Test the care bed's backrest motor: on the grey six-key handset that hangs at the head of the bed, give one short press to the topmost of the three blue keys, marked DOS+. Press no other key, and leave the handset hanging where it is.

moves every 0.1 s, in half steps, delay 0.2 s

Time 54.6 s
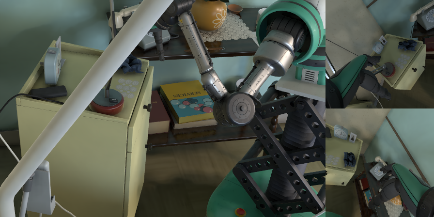C538 R551703685500600499415500553096t515488623i521606624m504606625r487607622l472604602e620667743 L505720604501600500584499447096t515512623i521394624m504394625r487393622l472396602e569730551

hold
Lt507496501i500497499m500499500
Lt537474501i501491496m500491499r500496499
Lt557443487i503475486m500478495r499487495l497496497
Lt549419467i505470479m500462483r497472485l494491493
Lt509414453i504473478m500465480r496470480l490484486
Lt485441465i503485485m500479484l491484485
Lt480470482i501495495m501492492r498491492l495493493
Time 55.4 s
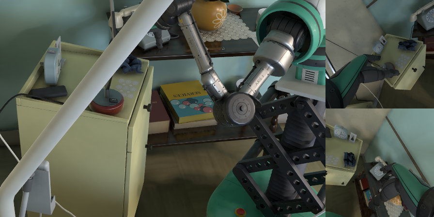C538 R551703685500600500415500553096t515488623i521606624m504606625r487607622l472604602e620667743 L505720604501600500584499446072t575458611i524372612m504369619r486378616l469393601e569730551

Lt489490495i501497497m501500499l498498497
Lt494502506i501506505m500529517r500512510l499502501
Lt491511513i502518514m500583513r503561521l502525513
Lt483517516i502525517m501605472r506598492l511566504
Lt475517512i502518511m501573442r506584449l516576470
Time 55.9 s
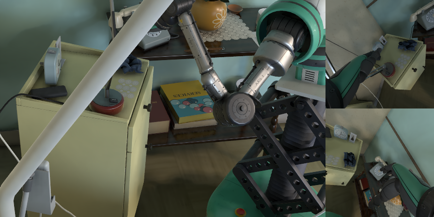C538 R551703685500600500415500553096t515488623i521606624m504606625r487607622l472604602e620667743 L505720604501600500584499446026t559399578i527361603m505356612r483360603l462383592e569730551

Lr503540440l511548450
Li500504502l506513462
Lt494507495i500505502m500500493l502499485
Lm500499495l501499495
L507504494498500499500i500502501l501499498
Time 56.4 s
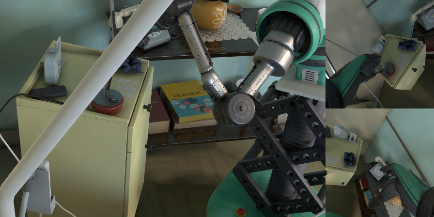C538 R551703685500600500415500553096t515488623i521606624m504606625r487607622l472604602e620667743 L505720604501600500584499447000t531414597i529386620m505461569r490463561l477464559e569730551

L517510483496498499500t500502500m500499498e516508493
L530520469490496498500e533508481
L539528455486494498500e551506471
L545534436480492501500e566504464
L545542419476490501500e578510467
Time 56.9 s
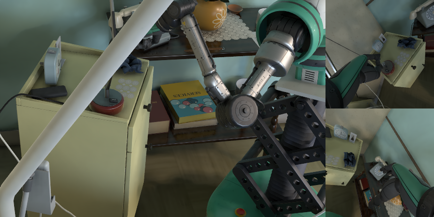C538 R551704685500600499415501553096t515488623i521606624m504606625r487607622l472604602e619667743 L508722601502600497585497448000t533421594i529390622m505460564r490462559l478462555e572731549

L535546406471488503500e584508469
L519544400470484505500e580510478
L501542395468484509500e570512487
L487536393467482513500
L471532396465482516500
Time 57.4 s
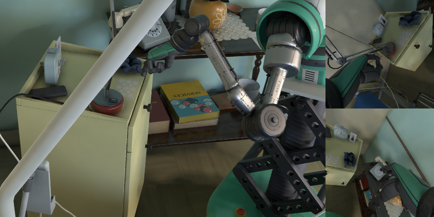C538 R551703685500600499415501553096t515488623i521606624m504606625r487607622l472604602e620667743 L517733580501597476590489458000t533422594i529390622m505460564r490462559l478462555e591734542

L457526399467482519500
L446524403468482522500
L440520407470482522500
L434516411469484524500
L430512416471484525500
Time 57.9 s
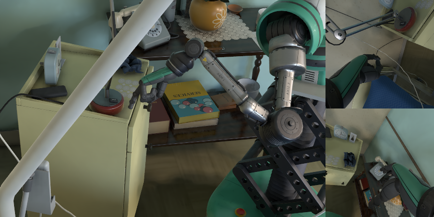C538 R551703685500600499415500553096t515488623i521606624m504606625r487607622l472604602e619667743 L510740553494586450597492475000t533422594i529390622m505460564r490462559l478462555e602736541

L428508422470484527500
L427506425471484529500
L427504430471486529500
L426502432474486528500
L427498436473486530500
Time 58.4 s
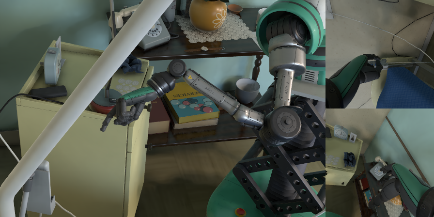C538 R551703685500600500415500553096t515488623i521606624m504606625r487607622l472604602e619667743 L495742533488571430599506489000t533422594i529390622m505460564r490462559l478462555e600735541

L428498439473486530500
L433498447474488528500e453494509
L441496455477490525500
L450496463482492523500
R502498501 L460496471485492520500
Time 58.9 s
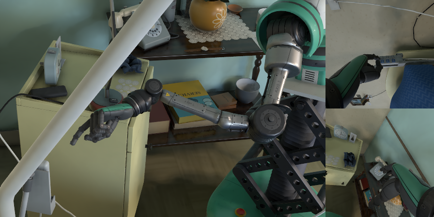C538 R551703685500600500415500553096t515488623i521606624m504606625r487607622l472604602e619667743 L476742513484547413596529498000t533422594i529390622m505460564r490462559l478462555e590734543

L468496478488494514500
L476496484489496511500
L487496490
L495498496499498504500
hold
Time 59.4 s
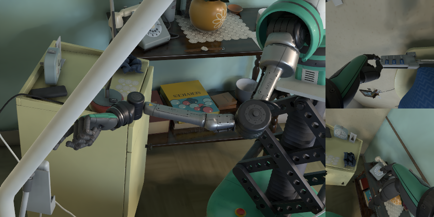C538 R551703685500600500415500553096t515488623i521606624m504606625r487607622l472604602e620667743 L466741506484533407590543500000t533422594i529390622m505460564r490462559l478462555e581733545

hold
hold
L497518486
L493534469
L490540460
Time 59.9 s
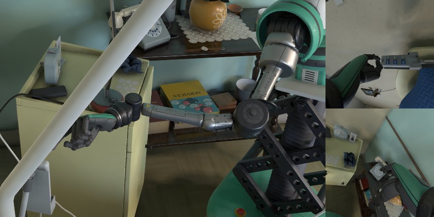C538 R551703685500600499415500553096t515488623i521606624m504606625r487607622l472604602e620667743 L465740505484532406590544500000t533422594i529390622m505460564r490462559l478462555e580733546

L492532462
L494518467
L494506472
L494498476
L496498479e493486495
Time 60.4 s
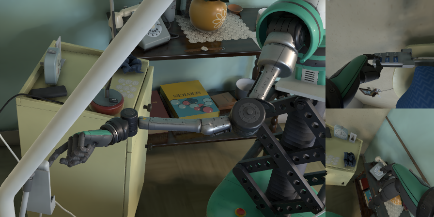C538 R551703685500600500415500553096t515488623i521606624m504606625r487607622l472604602e620667743 L464748497485532406590544500000t533422594i529390622m505460564r490462559l478462555e578733547

L497498486
hold
Li498500500
L501500496
L504500512i497500500
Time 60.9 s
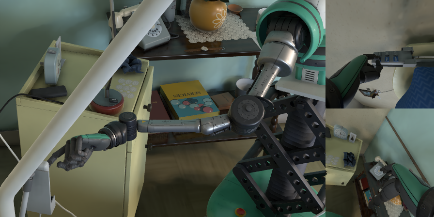C538 R551703686500600499415500553096t515488623i521606624m504606625r487607622l472604602e620667743 L462748494483531407590544499000t533422594i530390622m505460564r490462559l478462555e577731546

L508500529i497500500
L511500537500498500500
L510498534i501500500
L504498521
R500500500
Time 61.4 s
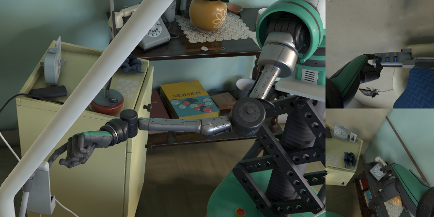C538 R551703685500600500415500553096t515488623i521606624m504606625r487607622l472604602e619667743 L463748497484531406590544499000t533422594i528390621m505460564r490462559l478462555e578733546

hold
hold
hold
L518494525
L536488551
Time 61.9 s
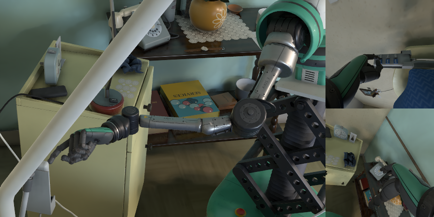C538 R551703685500600500415500553096t515488623i521606624m504606625r487607622l472604602e620667743 L464748501484531406590544500000t533422594i529390621m505460564r490462559l478462555e579734547

L551486572
R502498501 L556482581e547520495
L552484575e540516497
L542488558e528512500
L522494530
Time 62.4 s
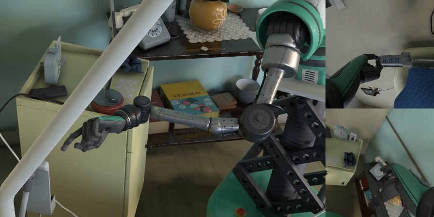C538 R551703685500600499415501553096t515488623i521606624m504606625r487607622l472604602e619667743 L473746513484532407590544499000t533422594i529390621m505460564r490462559l478462555e587738546

R500500500 L508498512
hold
hold
hold
hold
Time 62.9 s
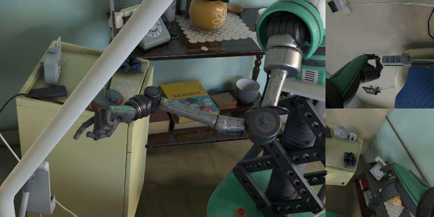C538 R551703685500600500415500553096t515488623i521606624m504606625r487607622l472604602e620667743 L478744521484531406590544500000t533422594i529390621m505460564r490462559l478462555e591739546

hold
hold
hold
hold
hold
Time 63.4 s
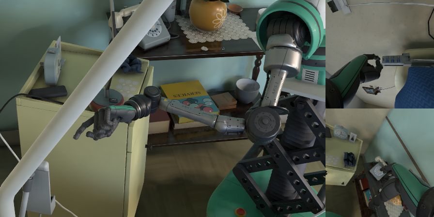C538 R551703685500600499415500553096t515488623i521606624m504606625r487607622l472604602e620667743 L478744521484531406590544500000t533422594i529390621m505460564r490462559l478462555e591739546

hold
hold
hold
hold
hold
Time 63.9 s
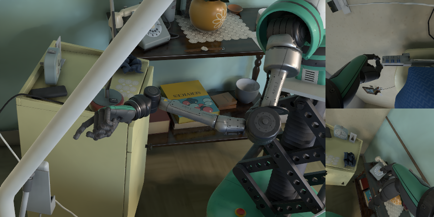C538 R551703685500600499415500553096t515488623i521606624m504606625r487607622l472604602e620667743 L478744521484531406590544500000t533422594i529390621m505460564r490462559l478462555e591739546

done
